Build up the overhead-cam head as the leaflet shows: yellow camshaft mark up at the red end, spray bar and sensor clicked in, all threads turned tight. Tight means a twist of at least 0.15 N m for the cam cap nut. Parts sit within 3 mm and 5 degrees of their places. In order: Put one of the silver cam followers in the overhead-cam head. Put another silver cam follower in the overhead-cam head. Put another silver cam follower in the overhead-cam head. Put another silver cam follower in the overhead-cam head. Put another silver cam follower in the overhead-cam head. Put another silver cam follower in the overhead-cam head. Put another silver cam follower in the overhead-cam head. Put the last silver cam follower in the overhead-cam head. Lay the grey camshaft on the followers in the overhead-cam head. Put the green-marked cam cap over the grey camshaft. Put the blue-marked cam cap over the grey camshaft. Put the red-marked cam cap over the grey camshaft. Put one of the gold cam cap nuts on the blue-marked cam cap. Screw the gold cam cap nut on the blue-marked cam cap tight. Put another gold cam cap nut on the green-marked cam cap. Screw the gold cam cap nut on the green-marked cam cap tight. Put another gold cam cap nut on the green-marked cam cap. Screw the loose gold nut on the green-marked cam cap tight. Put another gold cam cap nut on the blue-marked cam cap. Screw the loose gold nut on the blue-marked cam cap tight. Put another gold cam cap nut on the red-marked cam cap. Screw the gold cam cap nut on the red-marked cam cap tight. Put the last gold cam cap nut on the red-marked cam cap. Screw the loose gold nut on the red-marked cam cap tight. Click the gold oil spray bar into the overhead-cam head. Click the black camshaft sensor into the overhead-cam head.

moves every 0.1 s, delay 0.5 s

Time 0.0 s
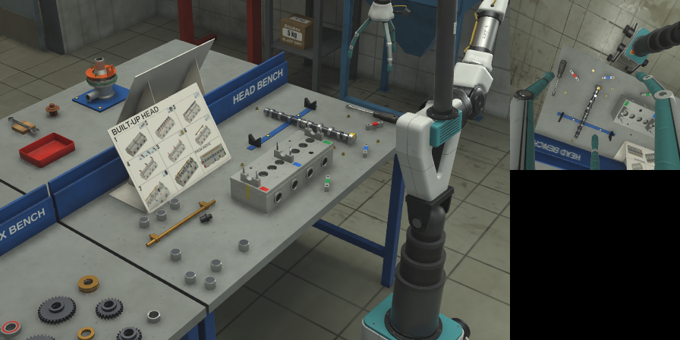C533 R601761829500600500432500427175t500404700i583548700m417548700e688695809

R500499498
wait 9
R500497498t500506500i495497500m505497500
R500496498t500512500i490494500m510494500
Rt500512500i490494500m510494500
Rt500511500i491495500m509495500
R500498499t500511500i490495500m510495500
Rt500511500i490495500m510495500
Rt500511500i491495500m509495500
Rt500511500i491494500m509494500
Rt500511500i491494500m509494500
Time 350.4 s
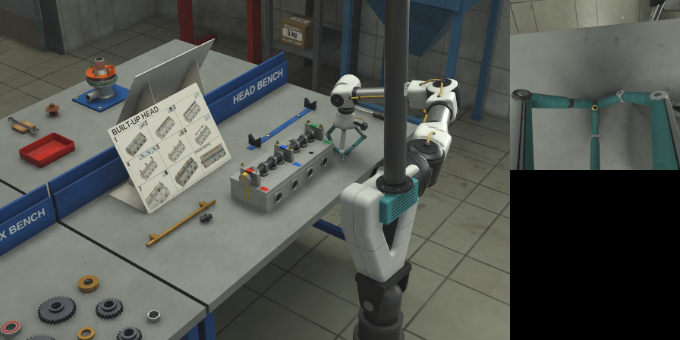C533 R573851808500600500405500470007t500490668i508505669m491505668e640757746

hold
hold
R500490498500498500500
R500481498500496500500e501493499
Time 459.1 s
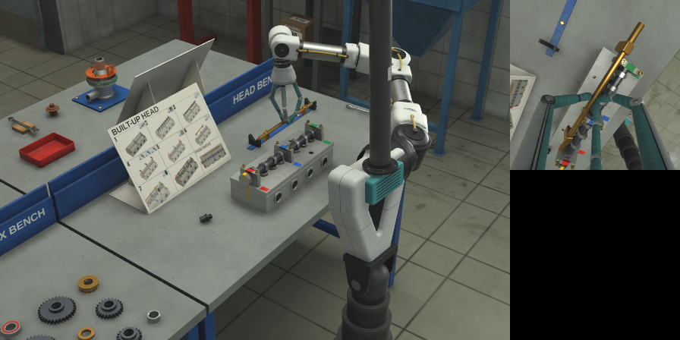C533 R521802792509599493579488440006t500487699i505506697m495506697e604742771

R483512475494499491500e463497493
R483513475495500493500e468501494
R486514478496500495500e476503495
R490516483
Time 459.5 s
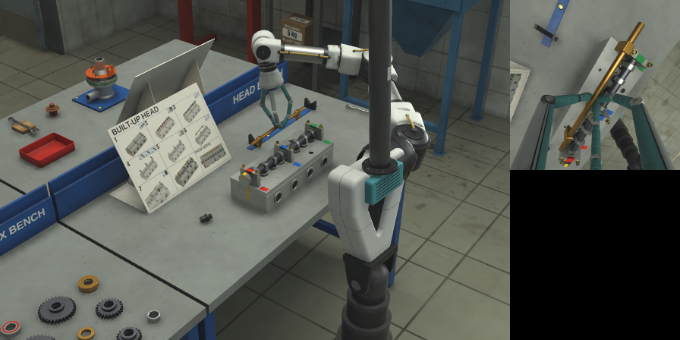C533 R515805787520597486578476442006t500487699i505506697m495506697e590742770

R494515489
R497514493
R499510497
R500505498
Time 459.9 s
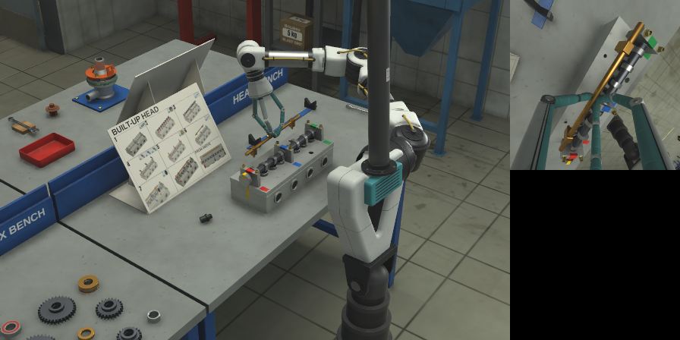C533 R510809780529594480575465444006t500487699i505506697m495506697e579741768

hold
hold
hold
R501499498501500503500
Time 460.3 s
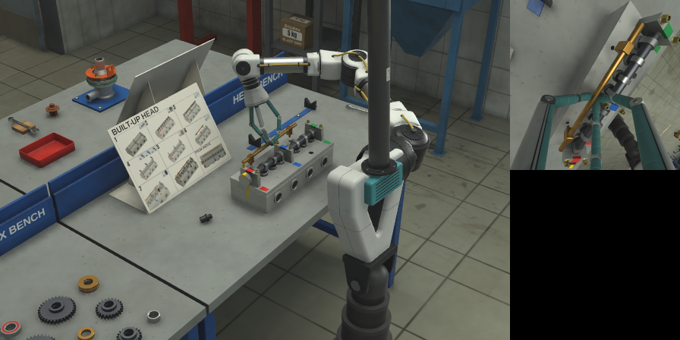C533 R508814776531593479575463445006t500487699i505506697m495506697e575742767

R502500497502500505500
R503500497502500505500
R502500498502500504500
R501501498
R500501499
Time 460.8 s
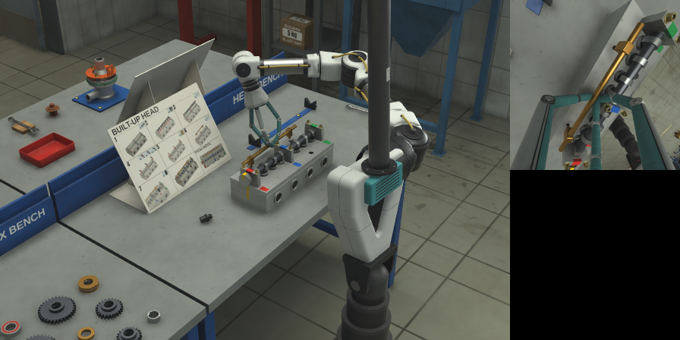C533 R508816776530593479575463445006t500487699i505506697m495506697e575743768

R500502498
R500502498
R500502498
R500502499
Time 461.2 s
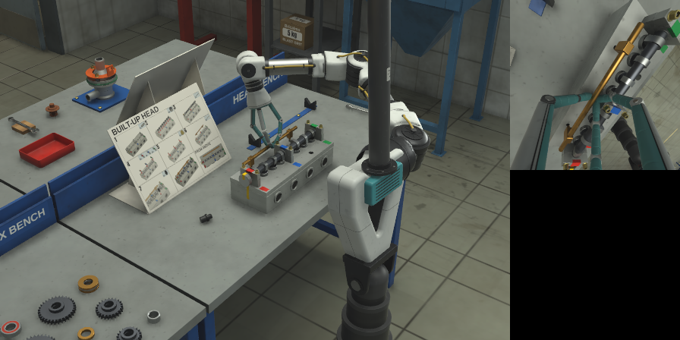C533 R509816776526594480576467444006t500487699i505506697m495506697e580743769

hold
hold
R500499498
hold
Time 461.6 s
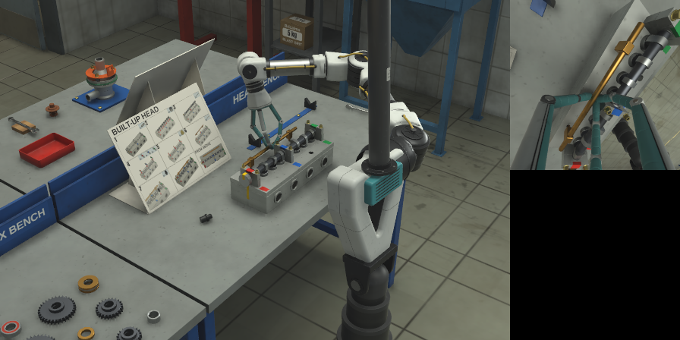C533 R508817776525595481577468444006t500487699i505506697m495506697e580744769

hold
R500500498
R501501498t500510497i493494497m508494497
Rt500503499i498498499m503498499
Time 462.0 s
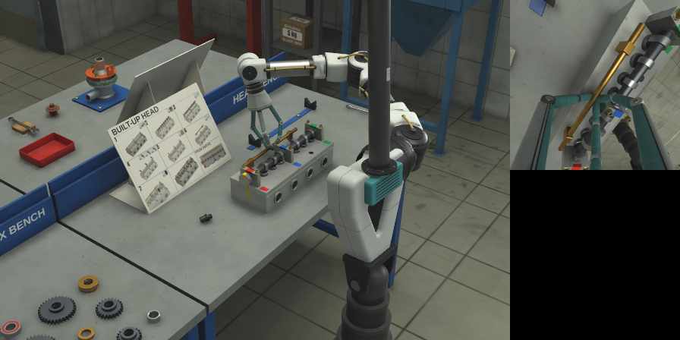C533 R508818776525595481577468444006t500487699i505506697m495506697e580744769

R500500499t500499500i501500500m499500500
Rt500499500i501501500m499500500
Rt500499500i502501500m498501500
Rt500498500i502501500m498501500
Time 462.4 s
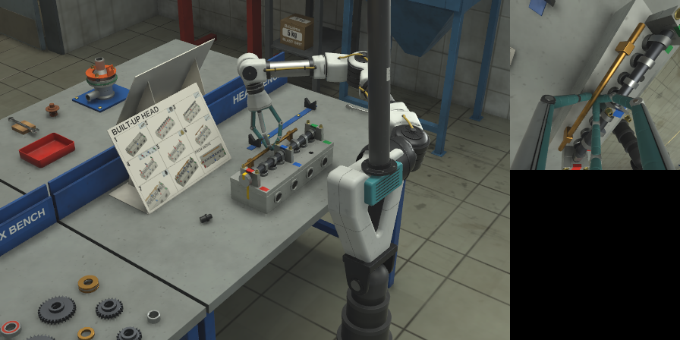C533 R508818776525595481577468444006t500487699i505506697m495506697e580744769

Rt500495500i507503500m493503500
Rt500495500i508502501m492503501
Rt500498500i508502501m492502501
Ri505501502m495501502
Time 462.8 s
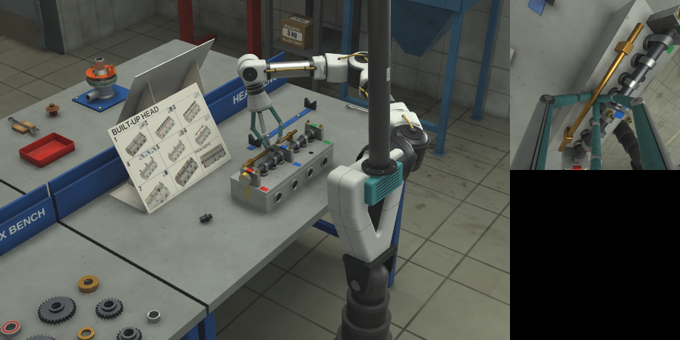C533 R509819776525595481577468444009t500485699i506507697m494506698e580745769

R501498498
R501494498
R500490498i501500500
R498486500
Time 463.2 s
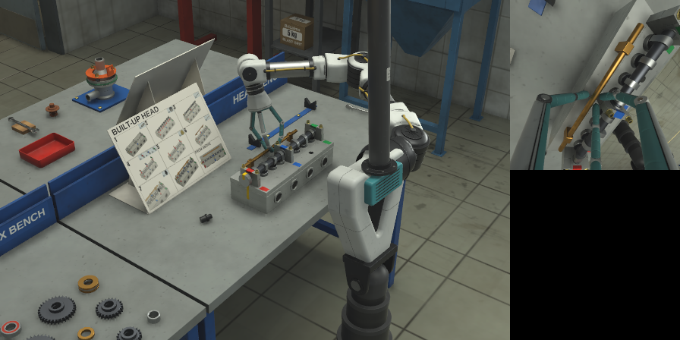C533 R508819776525595481577468444023t500479699i513510698m487510698e580745769

R496486500
R496489500
hold
hold
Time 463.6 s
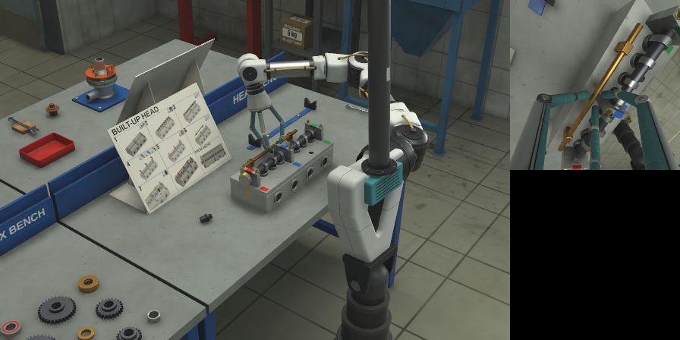C533 R509819776525595481577468444028t500480699i517511699m483510700e580745769

hold
Rt500502501i498499501m503498500
Rt500504501i496498501m505497500
Rt500504500i496497500m505497500
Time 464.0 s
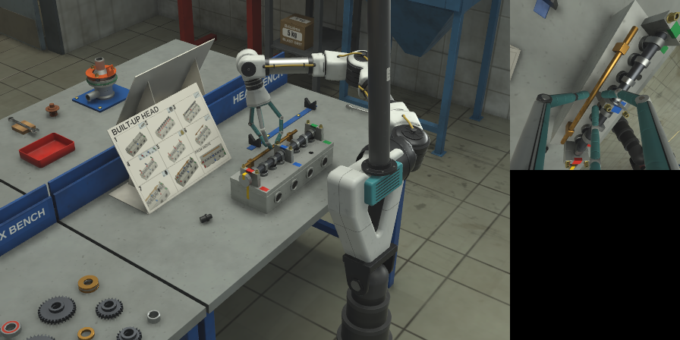C533 R507815776525595481577468444028t500480699i518511699m483510700e579743769

Rt500506500i495496500m505497500
Rt500506500i495496500m505497500
Rt500505500i495497500m505497500
Rt500506500i494497500m505497500
Rt500506500i494497500m505497500
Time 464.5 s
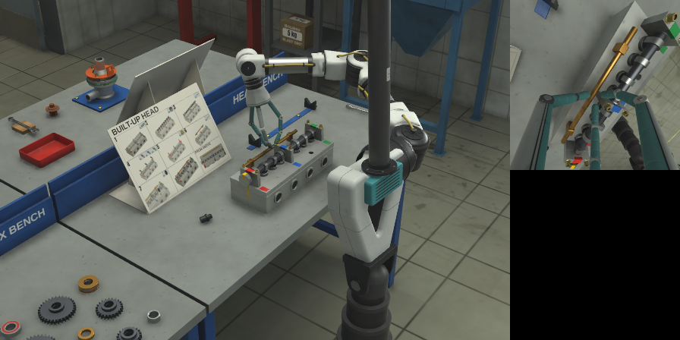C533 R507815776525595481577468444021t500483700i515509700m486508700e579743768

Rt500505500i495497500m505497500
Rt500502499i497498499m503498499
Rt500508497i490495496m509494496
Rt500506498i492496497m507495497
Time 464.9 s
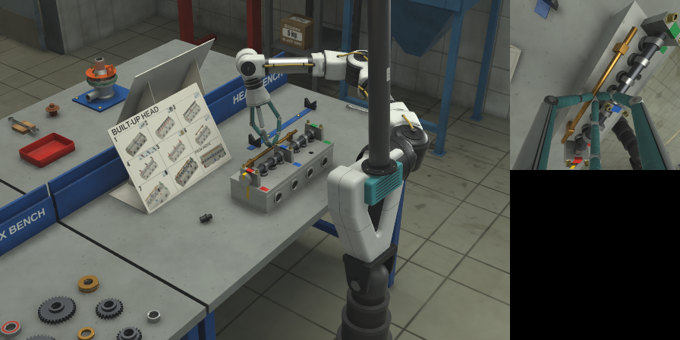C533 R507815776525595481577468444007t500490700i509505700m492505700e579743768

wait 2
R500501499i493496497
R500503499
R500505499
R501506498
R501507498
R501509498t500509497i487492494m513492494e500502500
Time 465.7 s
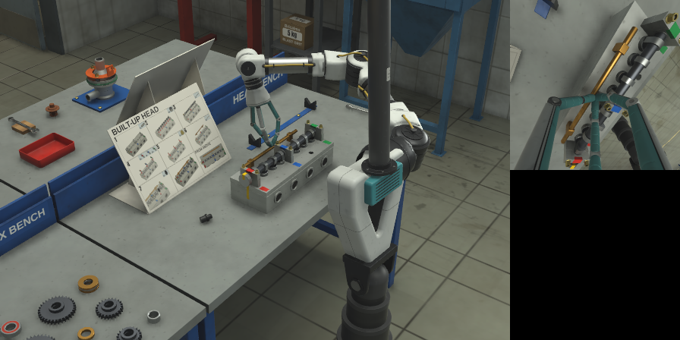C533 R507815776525595481577468444000t500495700i505503700m495503700e579743768

R501511498t500514495i481489491m519488491
R501512498i481488491
R501513498t500513495
hold
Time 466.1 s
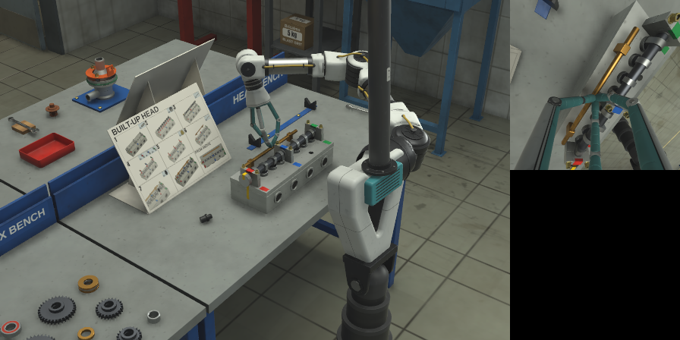C533 R507815777525595481577469444000t500496699i505503700m495503700e579744769

hold
R502504497
R502497497
R502484497
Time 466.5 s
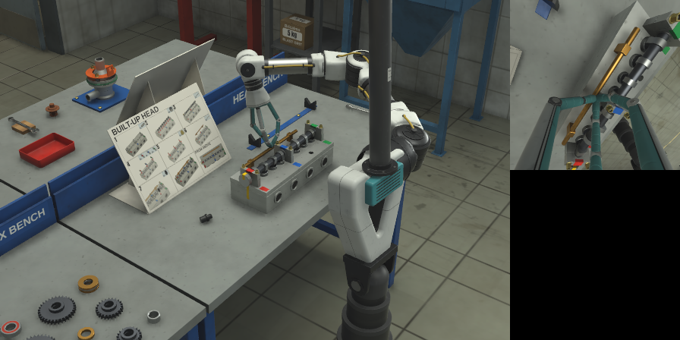C533 R507816777525595481577469444000t500497699i504505700m496505700e579743768

R502471497
R501458498
R500455498e499479496
R500458498e496476493
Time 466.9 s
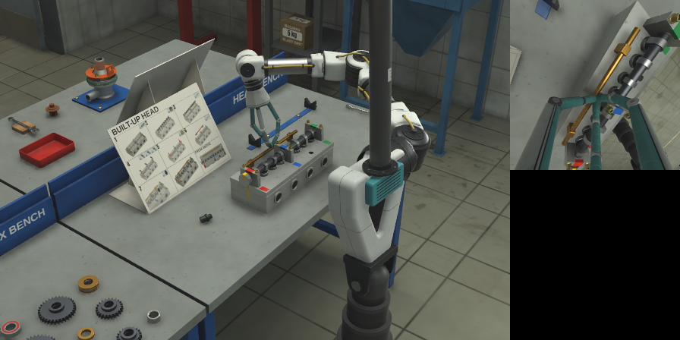C533 R507816777525595481577469444000t500497698i504505700m496505700e578743768

R500464498e496474492
R500475498e497483494
Re498490496
Rt500505498i491494496m509493496
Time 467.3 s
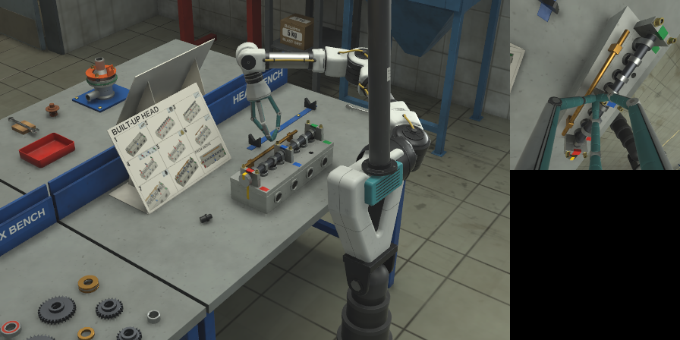C533 R508808777525595481577469444000t500497699i505503699m496504700e579741768

Rt500503499i494496498m506496498
Rt500503499
hold
Rm506496497 B498502500
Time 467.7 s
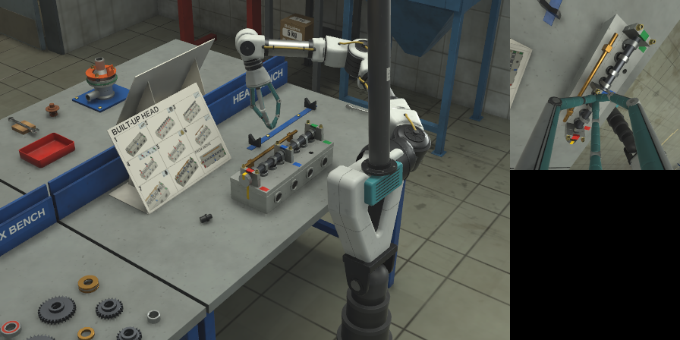C533 R507797777525595481577469444000t500497699i505503699m496504700e579733766

B493510500
B485521500
B477531500
B470540500
